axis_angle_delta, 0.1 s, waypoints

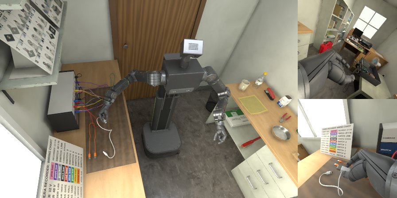R 202 -593 175, 75 17 -64, 22 -98 0, 2, tips 12 29 104, 13 51 105, 6 38 52, -9 36 47, -18 35 43. L 500 181 202, 56 -74 -37, -76 -64 11, 13, tips 13 -21 104, 13 -57 105, 5 -36 63, -8 -34 55, -18 -33 50. Base. Camera 945 -485 1282, -63 18 -76, 19 98 8

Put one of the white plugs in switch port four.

right position: -0.3 -1.9 -0.4; rotation: 0.01 -0.17 -0.99 13.2; gripper: 0.0; thumb: 0.1 0.6 -0.1; index: 0.1 -0.8 -0.2; middle: 0.0 0.0 0.1; ring: 0.0 0.0 0.0; little: -0.1 0.0 -0.1
left position: 0.0 0.0 0.0; rotation: -0.80 -0.43 0.42 0.2; gripper: 1.3; index: 0.0 0.0 0.0; middle: 0.0 -0.1 -0.1; ring: 0.0 0.0 0.0; little: 0.0 0.0 -0.1
base: 0.0 0.0 0.0
